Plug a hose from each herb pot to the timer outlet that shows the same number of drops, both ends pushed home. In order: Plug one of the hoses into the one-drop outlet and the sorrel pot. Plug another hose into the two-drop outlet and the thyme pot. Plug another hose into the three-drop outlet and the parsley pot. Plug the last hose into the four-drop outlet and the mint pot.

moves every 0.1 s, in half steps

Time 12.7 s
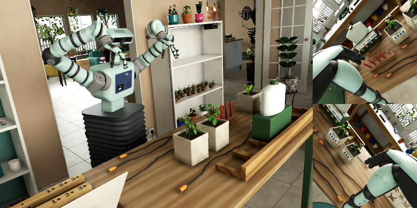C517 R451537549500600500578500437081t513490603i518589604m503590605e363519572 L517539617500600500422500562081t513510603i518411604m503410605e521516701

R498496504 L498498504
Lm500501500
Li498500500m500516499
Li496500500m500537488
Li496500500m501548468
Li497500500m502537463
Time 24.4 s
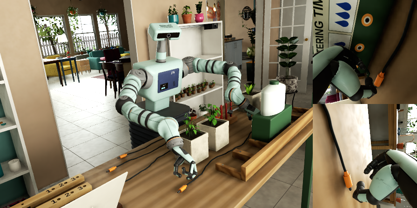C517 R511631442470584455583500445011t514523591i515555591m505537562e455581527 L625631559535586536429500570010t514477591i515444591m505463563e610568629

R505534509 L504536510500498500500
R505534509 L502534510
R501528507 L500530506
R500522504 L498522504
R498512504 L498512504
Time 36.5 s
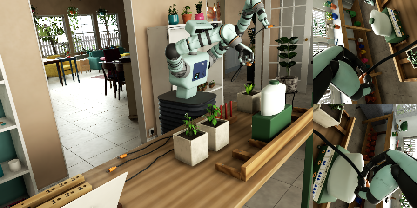C517 R610555553498587452598510515000t515528591i517543592m505537554e520529589 L660514616547588502523485596000t514472590i516457592m505462553e642515694

R529586538504464502500t501507497i500493496m500501499 L471558466504548506500
R529596538504464502500t501508496 L472570462505546504500
R528602536502464501500t501509496i500492495e515534485 L477580462505542504500
R527606533502466501500t501510495i500491494e517536485 L479588463505536504500
R526606530502470501500i501491494e522544483 L481594464503532503500
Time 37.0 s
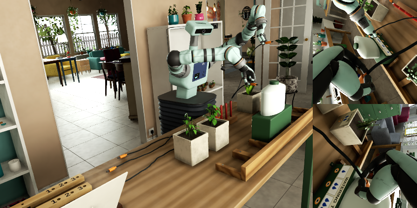C517 R618583562513589455588511547000t514529591i517543592m505538553e522539585 L653537604542590489559482579000t514472590i516457592m506462553e647528688

R525606528502472501500e527548483 L483600463502528505500
R524606525502476501500 L487602464502522505500
R523608523500482500500t501508496i501492495 L489606465501518503500
R522604520500486500500t501509496 L493608465500514500500
R521598517500488500500t501510495i501491494e538550492 L494606467500508500500
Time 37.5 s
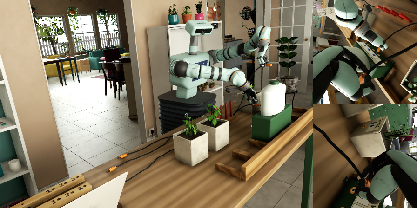C517 R625614568520589459577511563000t514529591i516543592m505538553e529552581 L650567592537591483573483566000t514472590i516457592m505462553e648545681

R518588514500490500500e536544496 L494596472500504500500t501494498i501506497
R514574512500492500500 L497582477t501493497i501507496
R509552510 L498560484t501492497
R505532509498498499500t501508496i500492495 L499538493i502508495m500500499
R502514505t501506498i500495497m500500499 L497516501
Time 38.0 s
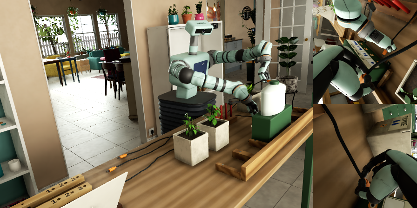C517 R629630570522589460574511567000t514529591i518543592m505538553e535562581 L649585586537592483574483566000t514472590i516457592m506462553e644555677

Rt501505498 Lt501495498i501505497
Rm500500501 L500498506
Ri500495497 Lm500500501
hold
R502496501
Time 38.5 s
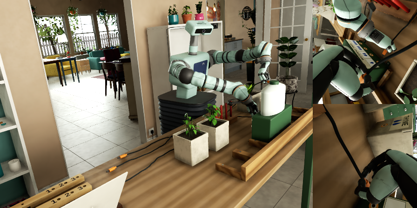C517 R629630570522589460574511566000t514528591i516543592m505538554e536562581 L649585586537591483573483566000t514472591i516457592m506462553e644556677

R508496490
R515498480502502501500
R518498477 L500496506
R517498481
R514498486
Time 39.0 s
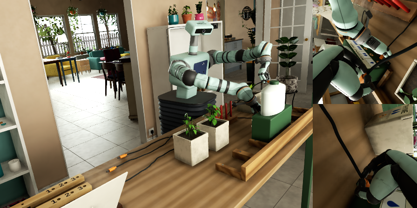C517 R633631564522589461574511566000t514528591i516543592m505538554e540565581 L649585586537591483573483566000t514472591i516457592m506462553e644556677

R510496491
R507496494
R507496494
R509496493
R509496493
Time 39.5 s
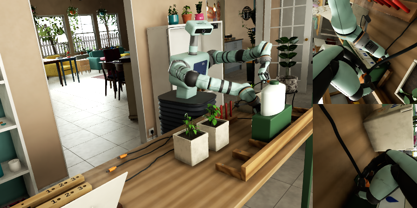C517 R635631561522589461574511566000t515528591i516543592m505538554e543567582 L649585586537591483573483566000t514472591i516457592m506462553e644556677

R508496492
R505496493t500507497i501494496m500500499
R506496492t500508497i501493496
R506496490t500509496i501492495
R506496490i500491495
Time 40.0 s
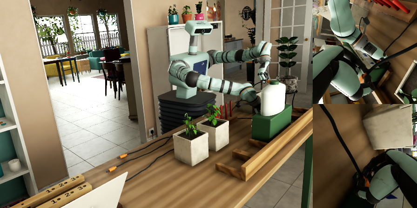C517 R636631560522589461574511566000t516529590i516543592m505538553e545568582 L649585586537591483573483566000t514472591i516457592m506462553e644556677

R508498490t500510496
R510498487
R510498487
R506498490
hold
hold
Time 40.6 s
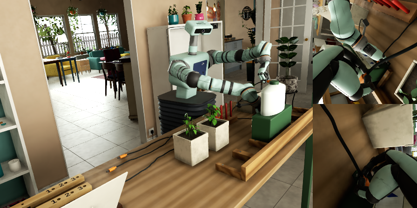C517 R637631559522589461574511566000t516529590i517544592m505538553e546569583 L649585586537591483573483566000t514472591i516457592m506462553e644556677

hold
R502496496
R500496500t499505498i500495496m500499502
R499496502t498499500i499504499m500500505
R498496504t498494501i498511499m500498507 L498500506
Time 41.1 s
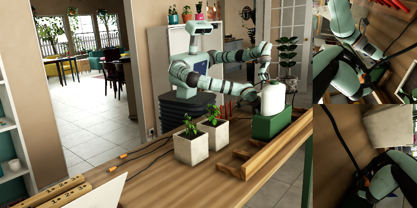C517 R637631559522589460574511566000t516529590i516546591m505537556e545569582 L649585586537591483573483566000t514472591i516457592m506462553e644556677

R496490505t498493502i498512500m500499507 L487512510
R491484507t499494500i498511500m500500505 L473526517
R484474513i499504501m500500503 L455542529499500502500e540538523
R480466522t500500499 L437554541497500503500
R481460540i500499500e477464497 L424554557496502505500t501494497i501506496
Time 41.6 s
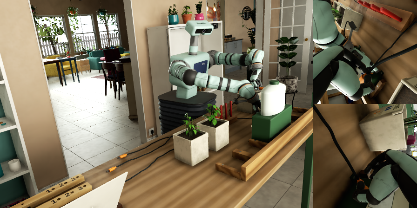C517 R633626562522589460574511566011t514523590i514557592m505536562e541565581 L638597592536591481574484566000t514472591i516457592m506462553e653564683

R482456553 L417546569496502505500t501493497i501507496
R482452568 L417536580495502507500t502492496i502508495
R481452581501500503500 L418526587495502507500t502491496i502509495m500500499
R482452594500498504500 L424518594494504508500t501490496i502509494
R483452603501496507500 L430514599494504508500
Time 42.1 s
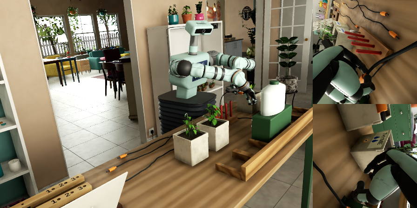C517 R628613583521589460574513566010t514523590i515556591m505536562e534552582 L616605615531592475576492565000t514472590i516457592m506462553e664574694

R481452607501494509500 L442512603494502508500
R478450610500494511500e509452510 L454514604494502508500e526532546
R473450610500496511500 L472522603495502507500e527542555
R467450610502496512500 L491532600496502505500
R460452600502494510500 L513550594496502505500
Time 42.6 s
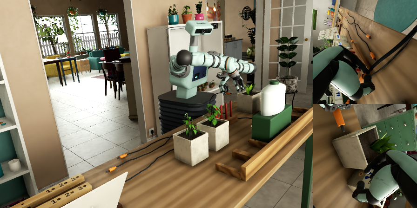C517 R620600612514591461569519570010t514523590i515556591m505536562e534539585 L607613642525592468577501564000t514471590i516457592m506462553e672584709

R457452588501494509500 L530564584497502503500
R456460568 L541570567
R461468547500498504500 L545566549t502492496i502508495
R471478527 L535550530t501495498i501506497
R481486514 L524532514i501505497
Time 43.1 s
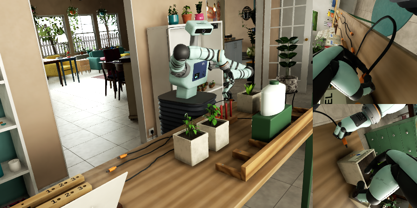C517 R610592626512591461567522571010t514523590i515556591m505536562e531532587 L617630656524591467578502563000t514472591i516457592m506462552e676596735

R491492505 L511516505t501495498m500500501
L504504502
L499498502
hold
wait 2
L498496499
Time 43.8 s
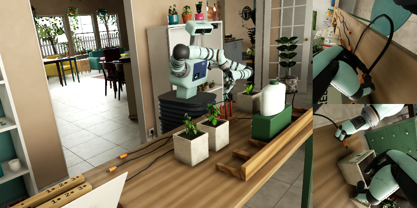C517 R610592626512591461567522571010t514523590i515556591m505536562e530531587 L618631656524591468578502563000t514472591i516457592m506462553e676597737

R497498501 L497496497
hold
L499496502
hold
R498498504
R501500507t500503500i500496500 L503498499502498501500
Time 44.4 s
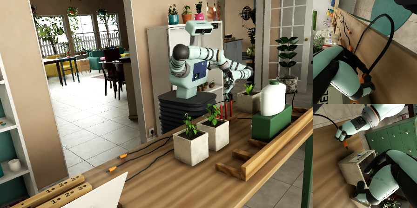C517 R610592626512591461567522571010t514523590i515556591m505536562e530531587 L618631656524592468577502563000t514472591i516457592m506462553e676597736

R512504518t500504500i500495500 L515496491503496503500
R526510530 L526496485505492504500
R544520545502502494500i500495500e572498509 L528496484505492504500
R558532553503506488500t500502500i500495500e585508509 L523496486503494503500
R569542553502508484500e596530510 L515496489
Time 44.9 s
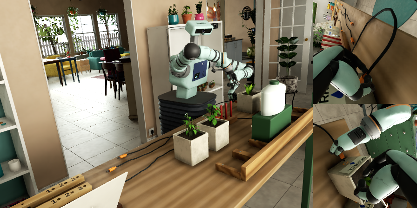C517 R621599636515591462570518569002t515528590i515549592m505536562e545531589 L625631652523594473574502568000t514472591i516457592m506462553e677594736

R576548547503510477500t500502500i501495500 L509496489
R572548535504512474500t500503500i501495500 L506496490
R558544516504510476500i501495500 L503498493
R535528493502508479500t500504500
R516516483502506486500t500504500 Li501506496
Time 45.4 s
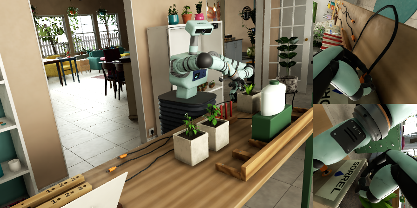C517 R637610640529588462578502563000t515531590i516543592m505536562e561546589 L626631650523593473574502568000t515472591i516457592m506462553e678593735

R504514486t500504500 Lt501493497i502507496
R500512496t500504500 Lt501492496i502508495
R499506502t500500499i500499499 Lt501491496
R499500502t500502499i500497498m500500499 Lt500494497i500506496m500500499
Rm500500498 Lt501493497
Rm500500497 Lt501492497i502507496
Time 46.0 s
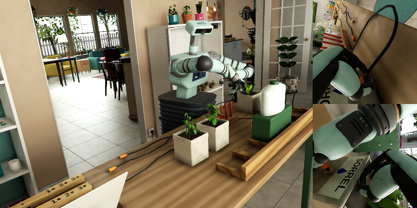C517 R638612639530588462578500562000t514533590i516542591m505536561e561550588 L626631650523593472574502568000t515472590i516457592m506462553e678594735

Rm500500497 Lt501491496i502508495
Lt501490496i502509494
R497502501m500500498
R498508499
R498512499 L500498500
R498514499 L501498498t501491496i502508495
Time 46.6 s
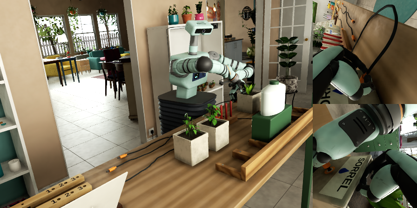C517 R638613639530587462578500562000t514533590i516542591m506536558e561551588 L626631650523593472574502568000t515472590i516457592m506462552e678593735

R498516499t501504498i501496498 L504500495i502509494
R496520498t501507497i501493497m500501498 L508500490t501490496
Rt502508496i502492496m500500498 L512500488
R496520500i501492497m500500497 L512498488
R501498498500500500500 L499498502
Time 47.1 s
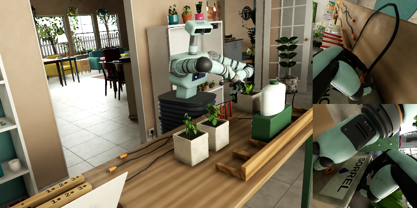C517 R638613639531587462578499562000t514534589i516542590m506537556e561552588 L627631649522594473574502568000t515472590i516457592m506462552e678593734

Rm500500498 L499498502
R501500498m500501498
hold
hold
hold
Rt501506497i501495497m500501498
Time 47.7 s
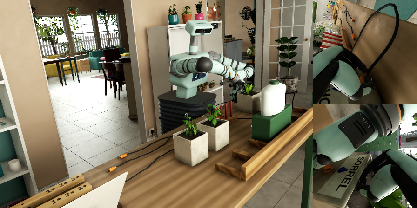C517 R638613639531587462578499562000t514533590i516541591m506538552e561551588 L627631649523593472574502568000t515471590i516457592m506462552e678593734

Rt500501499i500499499m500501499
Rm500500501
Rm500499503
Ri500499500m500499504
R497504501
R497506501
R498508499t501503499i501498499m500500502
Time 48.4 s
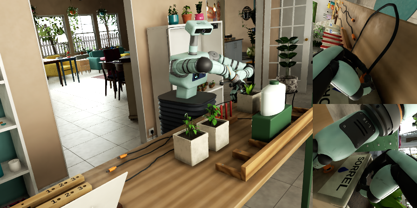C517 R638613639531587462578499562000t514533589i516542590m506537556e561551588 L627631649523593472574502568000t515471590i516457592m506462552e678593735

R498510499t501506497i501495497m500500501 L502500496
R496512498t501508497i501493497m500500499 L505500493
R496514500m500500498 L509498489
Rt501508497m500500498 L512498488
Rm500500498 L514498486
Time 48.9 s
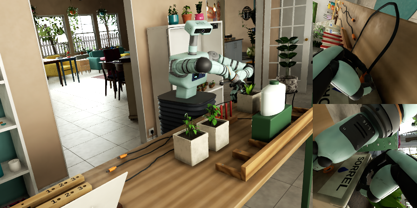C517 R638613639531587462578499562000t514534589i517542590m506537555e560552588 L627631648522594472574502567000t515472590i516457591m506462552e677593734

Rm500500498 L517498485
L517498485
Rm500501499 L516498487
Rt501505498i500495498m500501498 L518498488
Rt501501500i500499500
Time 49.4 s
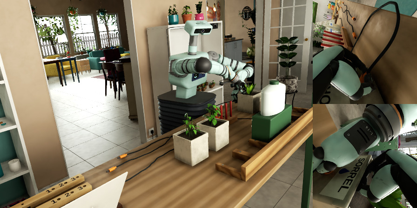C517 R638613639531587462578499562000t514534589i516542590m506538552e560552588 L629631647522594472574502567000t515472590i516457591m506462552e678593734

Rm500500501
Rt501500500m500499503 L513498490
Rt501504499i501496499m500499504
R497510501t501505498i501495498 Lt501491496i502508495
R497494501t501501499i499500500m500499503 L507498494t499498499i500500498m500501503
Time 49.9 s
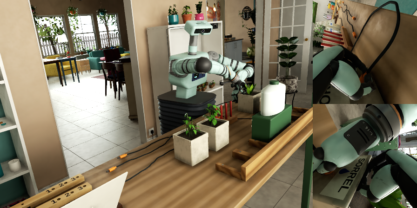C517 R638613638531587462579499562000t515534589i517542590m506537556e560552588 L629631647522594472574502567000t515472590i516457591m506462552e678593734

R497476501t500494501i499507501m500500505 L503498497t498509502i498485501m500500504
R497464503t500490501i498513501m499500505 L497496501t497516501i497476500m500501508
R494460504t500490501i498512501m500500502 L492490508t497517501i497475500m500500505
R491450507m500500503 L493472521t498513500i498485499m500500505
R486438507 L500452532502500501500t500505500i499495500m500500503
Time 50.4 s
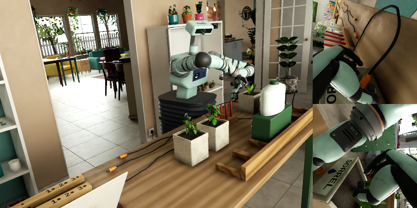C517 R637603639531587462578499562010t515524590i515555591m506537561e559544588 L629627649523593473574502568029t512489591i513431591m506463560e679591735

R484426508 L508436538502498501500t501502499
R484416508 L516426539503494503500
R483408510 L528416538506484511500
R484406513 L537412531510474517500
R486420514500502500500e475446518 L543422516512466522500
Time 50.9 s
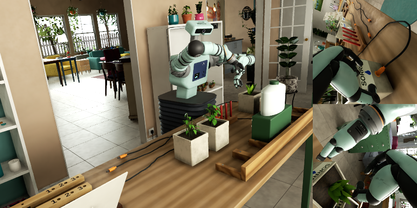C517 R633579641531587462578499562011t515523590i514556591m506537562e551528592 L636606659517597481562505578029t513489591i513432592m506463562e684573744

R488438514 L549434503513462525500
R490456513500502500500 L548448494515460526500
R492468510502504501500 L547460487515460526500
R494478508 L546470483515460526500
R496484509500502500500 L545476480516460524500
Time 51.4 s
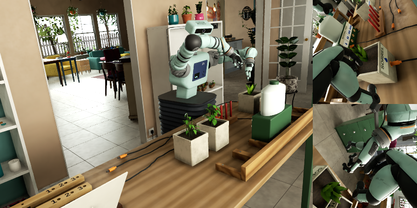C517 R631570644530588462580499560011t515523590i514556591m506537562e548520595 L649595656495600498527503596029t513489591i513432592m506463562e684562748

R496490509500502500500 L542482477516460524500
R496494509500502500500 L542488472513460525500
R497498507500502500500 L541494469513460525500
R498502506502502501500 L539498469514460523500
R498506506502504501500 L538504466514460523500
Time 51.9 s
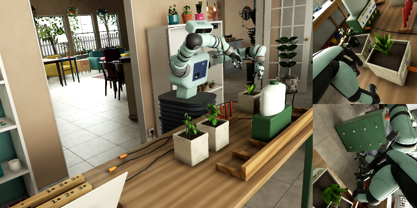C517 R631570646528588462581499558011t515523590i514556591m506537562e549519597 L661593648470595506489491599029t513489591i513432592m506463562e684559742

R498510504 L538508462513460525500
R499512502500502500500 L536512461513460525500
R497514501500502500500 L534520460514458523500
R498516499500502500500 L533526457514458523500
R498516495502502501500 L530532454514460523500
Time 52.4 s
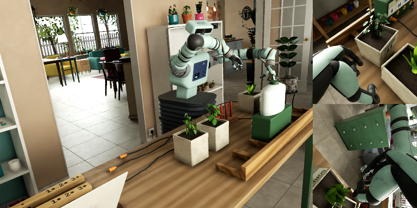C517 R631574646527588462583499556011t515523590i514556591m506537562e551520597 L670599637446584502457470585029t513489591i513432592m506463562e683560732

R498516490502504501500 L526542448514460523500
R497516486 L521552444514460523500
R498516480 L515566439513460525500
R496512474 L509578437512462522500
R494504467501502498500 L499580441510468517500
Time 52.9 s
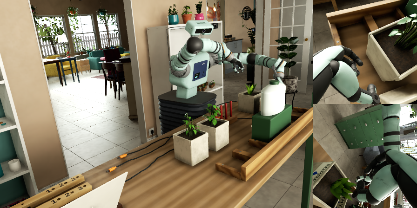C517 R631579640526589462584499555011t515523590i514556591m506537562e549524594 L675616620429569489440448561029t513489591i513432592m506463562e678568714

R492498466 L490576450508476512500
R491494475 L489556465503486508500
R494492484 L491536481501492503500
L494518493500496500500
hold
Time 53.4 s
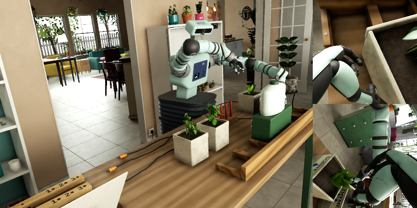C517 R630578635527589462584498554011t515523590i514556591m506537562e544526591 L673628612426566484438442553029t513489591i513432592m506463562e671576704

hold
hold
L493496497
L488496493
L487496490
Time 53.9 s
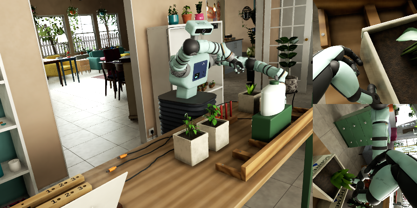C517 R630578635526589462584498554011t515523590i514556591m506537562e544526591 L672628611426566484437442553029t513489591i513432592m506463562e671576703

L488496493500498500500
L483496493500492500500t501500500
L475496492500486500500
L465498490500480500500i500501500
L460498487501476498500t504501501
